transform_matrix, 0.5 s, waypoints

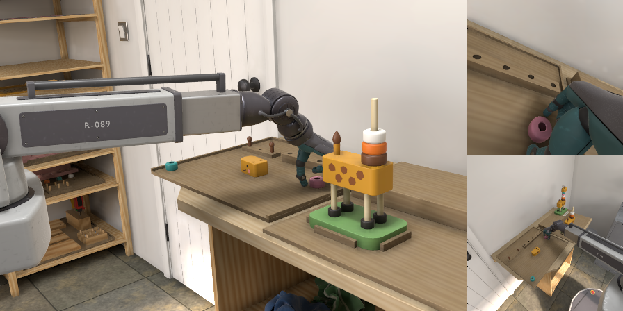R 750 32 28, 2 17 -99, 100 -8 0, 28, tips 15 15 122, 15 80 123, 6 36 86, -9 32 78, -18 32 70. Base. Camera 102 -1016 447, 37 89 -27, 91 -40 -6
matrix: 0.082 0.996 0.018 0.750 0.982 -0.084 0.171 0.032 0.172 0.004 -0.985 0.028; gripper: 0.028; thumb: 0.015 0.015 0.122; index: 0.015 0.080 0.123; middle: 0.006 0.036 0.086; ring: -0.009 0.032 0.078; little: -0.018 0.032 0.070
base: 0.000 0.000 0.000

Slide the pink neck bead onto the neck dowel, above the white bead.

matrix: 0.082 0.996 0.018 0.750 0.982 -0.084 0.170 0.033 0.171 0.004 -0.985 0.026; gripper: 0.021; thumb: 0.015 0.021 0.122; index: 0.015 0.073 0.123; ring: -0.009 0.032 0.077; little: -0.018 0.033 0.070
